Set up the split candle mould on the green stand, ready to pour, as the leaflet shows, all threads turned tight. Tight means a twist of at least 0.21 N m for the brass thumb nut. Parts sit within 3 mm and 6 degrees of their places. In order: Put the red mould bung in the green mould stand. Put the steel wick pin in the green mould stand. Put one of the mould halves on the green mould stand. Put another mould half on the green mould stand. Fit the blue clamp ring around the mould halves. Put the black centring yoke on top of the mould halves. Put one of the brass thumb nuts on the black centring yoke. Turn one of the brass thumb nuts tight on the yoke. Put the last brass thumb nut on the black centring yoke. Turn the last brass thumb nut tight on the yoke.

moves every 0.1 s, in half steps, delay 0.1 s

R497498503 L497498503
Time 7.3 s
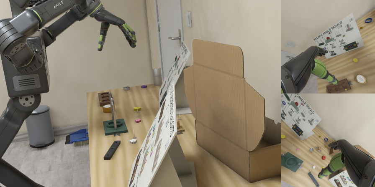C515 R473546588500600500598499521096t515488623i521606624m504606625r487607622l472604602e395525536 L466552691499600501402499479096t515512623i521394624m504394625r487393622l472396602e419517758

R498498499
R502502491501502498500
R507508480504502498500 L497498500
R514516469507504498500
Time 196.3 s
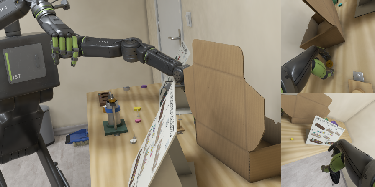C515 R438546527492600494577502437039t515510625i515583625m506544574r490541566l478539559e352527540 L546631579500600500438500578042t515481624i524425625m506425625r490460566l479461559e484560654

Lt500496500i500505500m500504500
Lt500497500i500505500m500504500
Lt500497500i500505500m500504500
Lt500497500i500505500m500504500
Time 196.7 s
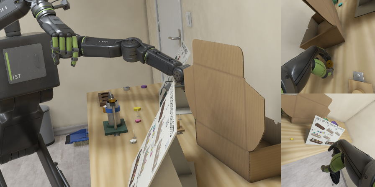C515 R438546527492600494577502437039t515510625i515583625m506544574r490541566l478539559e352527540 L546631579500600500438500578031t515476624i524432625m506430625r490460566l479461559e484560654

Lt499497500i500505500m500504500
Lt499497500i500505500m500504500
Lt500497500i499505500m500504500
Lt500501500i499500500m500504500
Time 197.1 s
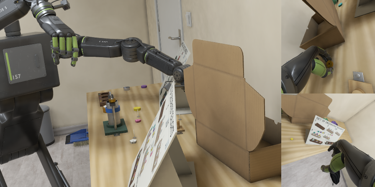C515 R438546527492600494577502437039t515510625i515583625m506544574r490541566l478539559e352527540 L546631579500600500438500578023t515474624i524437626m506435625r490460566l479461559e484560653

Lm500504500
Lt501497500i500503499m501500500
Lt501491498i500506498m500501499r500500498l500499499
Li500505499m500500499r500500497l501500497
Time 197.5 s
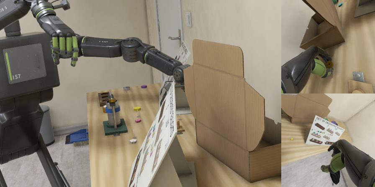C515 R438546527492600494577502437039t515510625i515583625m506544574r490541566l478539559e352527540 L546631579500600500438500578022t515475624i524437625m506437625r490460566l479461559e484560653

Lt501491498i499505499m500502499l501500497
Lr500500497l501500497
Li499506498m500503499r500500497
Ll500500498
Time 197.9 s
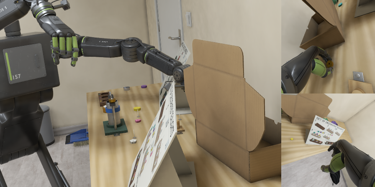C515 R438546527492600494577502437039t515510625i515583625m506544574r490541566l478539559e352527540 L546631579500600500438500578021t515473624i524437626m506437625r490460562l479461556e484560654

Lr500500497l500500498
L496492502t501491498l500499498
L496476502r500499497l500499498
L493456502500498500500t501490498i499506499l500499498
